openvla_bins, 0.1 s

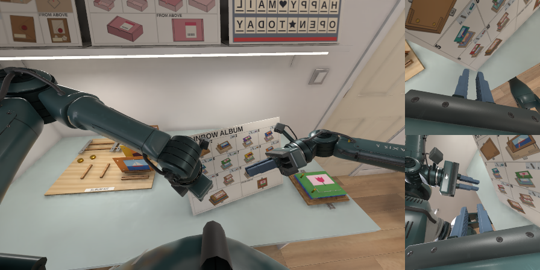R 139 102 386, -92 38 5, 9 9 99, 20. L -25 158 411, 7 57 82, 75 51 -42, 16. Base. Head 4 39. Camera 556, 0 -78 -63

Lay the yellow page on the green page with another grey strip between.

128 128 128 128 128 128 45 128 128 128 128 128 128 37 127 142 128 128 128
